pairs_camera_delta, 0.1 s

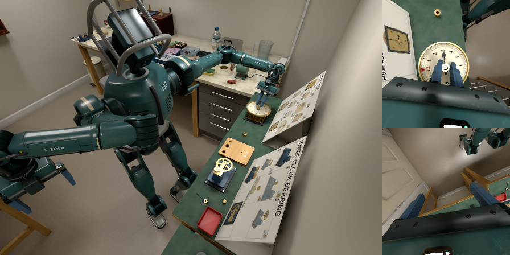R -402 191 563, 3 71 70, 72 -50 47, 110. L 395 -137 1143, -34 85 41, -63 -53 57, 18. Base. Camera 1671, -3 -71 -71

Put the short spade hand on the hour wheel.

R: position x=+0 y=+0 z=+0 | L: position x=+0 y=+4 z=+4 grip=-18 | base forward=+0 left=+0 turn_left=+0.0
